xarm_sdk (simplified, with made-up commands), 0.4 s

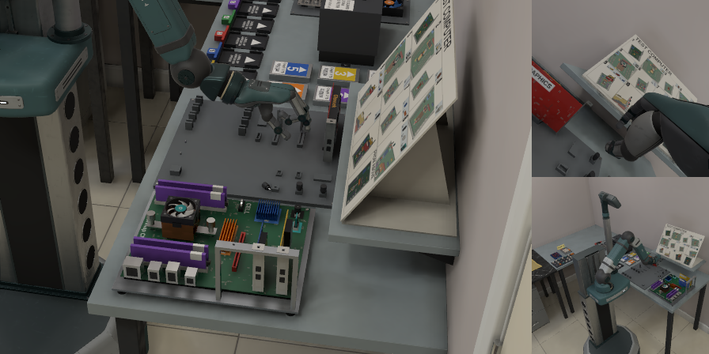R 42 655 130, 0 50 -87, -1 87 50, 15, tips 15 25 125, 15 68 125, 6 43 74. Base. Camera 1398 801 1040, -79 -12 -60, -16 99 2
arm.set_servo_cartesian([41.6, 655.4, 129.7, 150.0, 0.1, -179.7])
arm.set_gripper_position(137)
arm.move_thumb(14.9, 25.2, 124.6)
arm.move_index(15.0, 68.0, 125.4)
arm.move_middle(6.3, 43.2, 73.8)
base.move(0.0, 0.0, 0.0)

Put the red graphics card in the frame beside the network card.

arm.set_gripper_position(144)
arm.move_thumb(14.6, 24.9, 124.8)
arm.move_index(14.8, 68.8, 125.5)
arm.move_middle(6.2, 43.3, 74.0)
base.move(-98.0, 0.1, -0.1)
